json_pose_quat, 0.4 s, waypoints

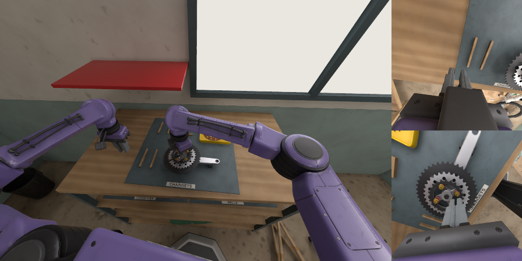R 429 144 116, 0 0 -100, -73 -68 0, 4. L 398 407 123, 0 0 -100, 13 -99 0, 16. Base. Head 13 46. Camera 129 18 597, 68 15 -72, 22 -98 0
{"right": {"position": [0.429, 0.144, 0.116], "rotation": [0.001, -0.916, 0.401, -0.002], "gripper": 0.004}, "left": {"position": [0.398, 0.407, 0.123], "rotation": [0.001, -0.998, -0.066, 0.001], "gripper": 0.016}, "base": [0.000, 0.000, 0.000], "head": [0.220, 0.800]}

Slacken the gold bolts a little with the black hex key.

{"right": {"position": [0.429, 0.144, 0.115], "rotation": [0.000, -0.898, 0.439, -0.001], "gripper": 0.000}, "left": {"position": [0.398, 0.406, 0.123]}, "base": [0.000, 0.000, 0.001], "head": [0.218, 0.801]}
